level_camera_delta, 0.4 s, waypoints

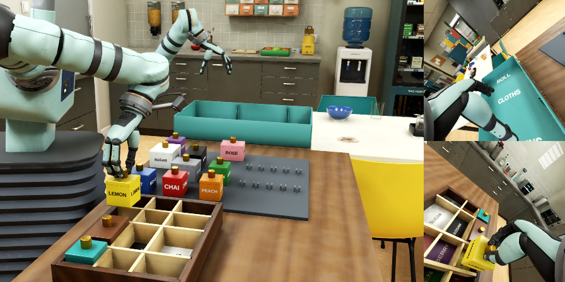R -166 292 775, 0 100 0, -55 0 -84, 11, tips 12 27 105, 18 50 104, 4 51 106. L 15 197 1542, 0 100 0, -99 0 -12, 81, tips 13 10 103, 18 -89 104, 3 -90 105. Base. Camera 438, 0 28 96, 100 -1 0

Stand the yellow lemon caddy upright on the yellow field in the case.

R500509497499500500489t501513496i500493498m500494497 B500500500
